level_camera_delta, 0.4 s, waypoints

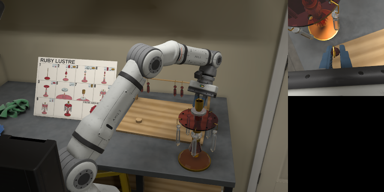R 206 632 994, -27 87 -42, -85 -1 53, 15. Camera 1607, -1 49 87, 100 2 0

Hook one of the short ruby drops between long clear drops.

R504496458500474498485
